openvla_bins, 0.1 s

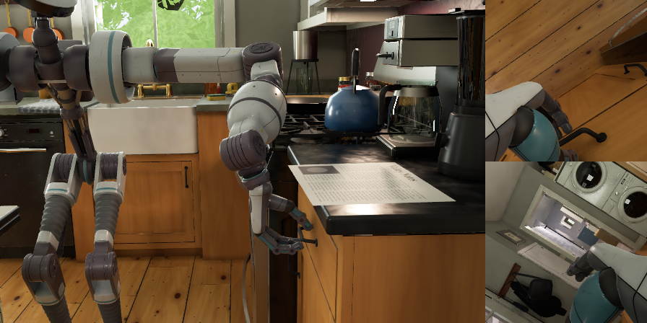R -680 -156 988, 93 1 -36, -36 18 -92, 119, tips 21 -14 152, 30 130 154, 6 130 155. L 139 173 1198, 87 47 12, 48 -85 -19, 27, tips 22 -35 153, 30 -82 155, 6 -82 155. Camera 1198, -2 -98 -22

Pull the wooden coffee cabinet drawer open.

128 128 128 128 128 128 255 128 128 128 128 128 128 128 128 128 128 128 128 128 128 128 42 129 125 128 128 131 128 128 130 128
